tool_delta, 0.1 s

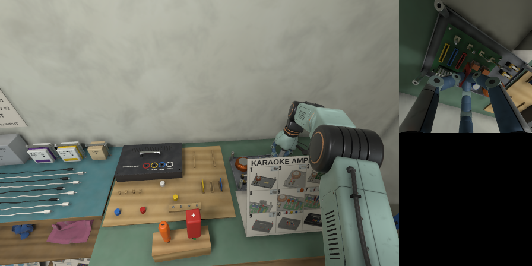R 357 663 591, -8 100 -1, -99 -8 -8, 0, tips 0 -9 146, 6 5 145, -5 5 145. Base. Camera 762, 0 66 75, 100 0 0

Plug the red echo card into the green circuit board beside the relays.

R503489520501500500511t500518489i480487484m520486484 B500500500
